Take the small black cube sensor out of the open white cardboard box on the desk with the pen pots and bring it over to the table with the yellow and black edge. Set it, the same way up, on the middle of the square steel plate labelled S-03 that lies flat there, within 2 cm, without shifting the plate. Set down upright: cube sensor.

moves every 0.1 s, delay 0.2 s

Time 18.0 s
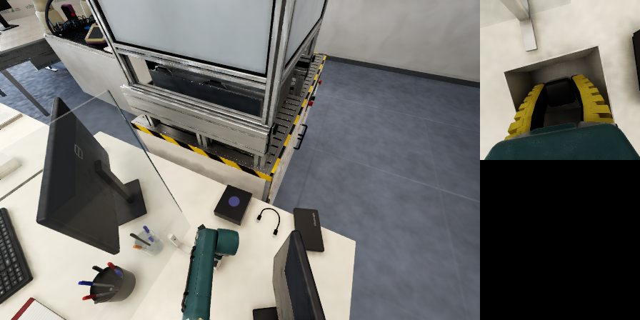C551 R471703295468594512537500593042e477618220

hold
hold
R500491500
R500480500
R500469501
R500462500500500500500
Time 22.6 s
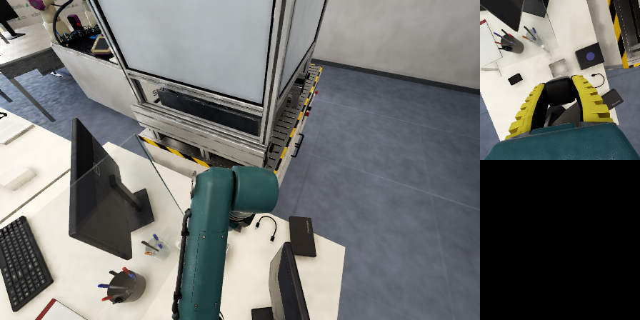C551 R488619295470594517549500587041e483594220

B526500486
B537500480
B546501474
B553502470
B559503467
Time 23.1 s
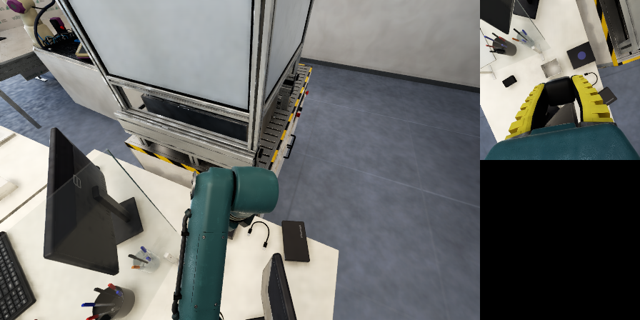C552 R488619295470594517549500587041e483594220

B563506465
B564508464
B564508464
B562510465
B557512467
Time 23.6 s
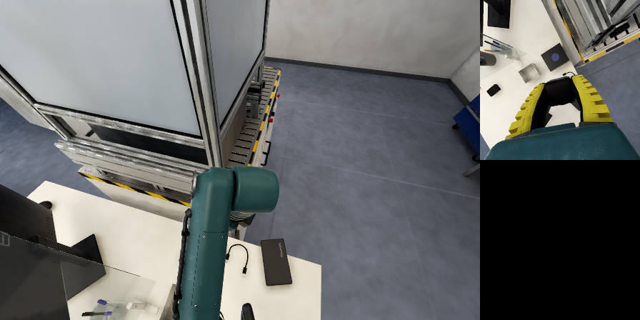C551 R488619295470594517549500587041e483594220

B551511470
B543510475
B534510480
B524508486
B514504492
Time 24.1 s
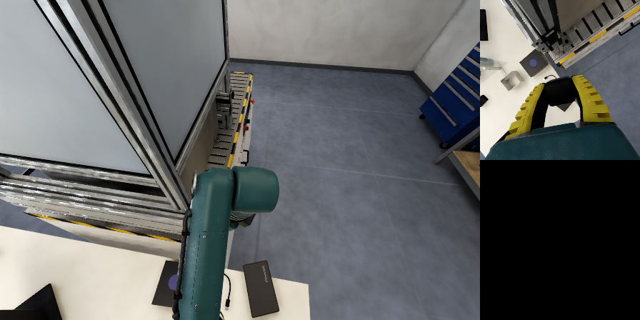C551 R488619295470594517549500587041e482594218

hold
B503501500
B508503500
B514505500
B519506500
